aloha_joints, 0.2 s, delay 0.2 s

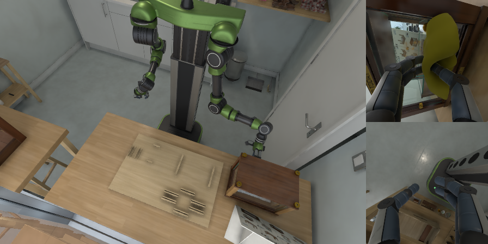R joints -10 -51 135 -40 -86 -118, 110 -295 836, -33 -13 -93, -56 83 9, 31, tips 0 -25 145, 12 24 146, -12 24 147. L joints 73 6 98 33 -92 -68, 399 626 938, 96 1 -27, -27 0 -96, 6, tips 0 11 144, 12 -12 146, -12 -10 145. Torso joints 646. Base. Camera 979 303 2038, -53 -14 -83, -35 94 6
[1.274, 0.112, 1.704, 0.569, -1.602, -1.182, 0.04, 0.000, 0.011, 0.144, 0.012, -0.012, 0.146, -0.012, -0.010, 0.145, -0.179, -0.897, 2.360, -0.692, -1.498, -2.063, 0.25, 0.000, -0.025, 0.145, 0.012, 0.024, 0.146, -0.012, 0.024, 0.147, 0.646, 0.000, 0.000, 0.000]

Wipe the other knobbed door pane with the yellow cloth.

[1.266, 0.131, 1.831, 0.578, -1.721, -1.101, 0.00, 0.000, -0.015, 0.129, 0.012, 0.008, 0.136, -0.012, 0.010, 0.136, -0.177, -0.896, 2.359, -0.692, -1.497, -2.064, 0.25, 0.000, -0.025, 0.145, 0.012, 0.023, 0.146, -0.012, 0.023, 0.146, 0.646, 0.000, 0.000, 0.000]
